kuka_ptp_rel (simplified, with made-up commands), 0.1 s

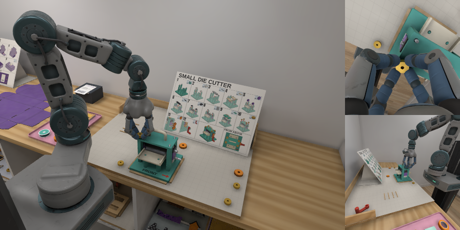R joints -32 77 -16 138 0 57 59, 362 -74 170, 1 -1 -100, -25 -97 1, 19, tips 0 -19 156, 19 0 156, 0 18 156, -19 0 156. Torso joints 579. Base. Camera -269 -471 711, 78 33 -52, 42 -91 5

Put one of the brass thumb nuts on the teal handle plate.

PTP_REL {A1 -0.05, A2 -0.08, A3 0.05, A4 -0.04, A5 0.14, A6 0.01, A7 0.23}
GRIP(20.5)
SET_thumb({thumb_x 0.0, thumb_y -2.7, thumb_z 0.5})
SET_index({index_x 3.7, index_y 0.0, index_z 1.0})
SET_middle({middle_x -0.5, middle_y 3.7, middle_z 1.1})
SET_ring({ring_x -3.7, ring_y 0.0, ring_z 1.1})
